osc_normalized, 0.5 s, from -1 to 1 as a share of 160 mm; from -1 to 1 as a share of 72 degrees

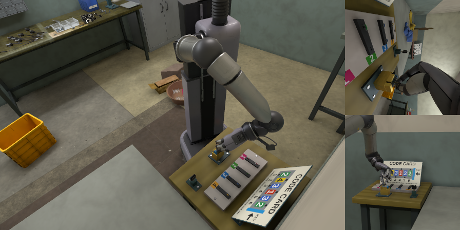R 444 -179 65, -55 -33 -77, 35 -93 14, 0, tips 12 33 104, 14 43 105, 5 37 58, -8 35 51. Base. Camera 847 -413 695, -70 13 -70, 29 95 -11

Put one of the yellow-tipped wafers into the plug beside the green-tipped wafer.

[-0.003, 0.004, -0.005, 0.026, 0.010, 0.000, 1.00, 0.000, 0.000, 0.000, 0.000, 0.000, 0.000, 0.000, 0.000, 0.000, 0.000, 0.000, 0.000, 0.000, 0.000, 0.000]
